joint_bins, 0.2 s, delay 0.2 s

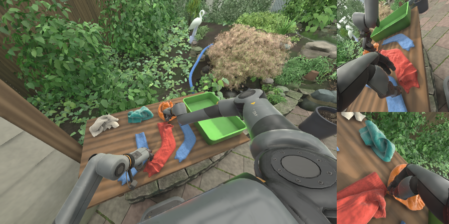R joints 61 55 -101 84 29 -23 75, 636 -198 36, -1 0 -100, 96 28 -1, 0, tips 15 45 123, 24 50 125, 6 50 126, -13 48 121. L joints -6 29 -27 123 -145 67 160, 355 20 97, 1 1 -100, -57 82 0, 47, tips 17 -15 123, 26 -79 124, 6 -78 124, -15 -79 121. Torso joints 733. Base. Camera 126 -26 707, 64 -23 -73, -33 -94 0

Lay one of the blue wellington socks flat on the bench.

122 142 133 139 123 123 135 0 128 125 128 128 130 128 128 130 128 128 131 128 128 128 128 128 128 128 128 125 128 128 128 128 128 128 128 128 128 128 128 128 128 128 128 128
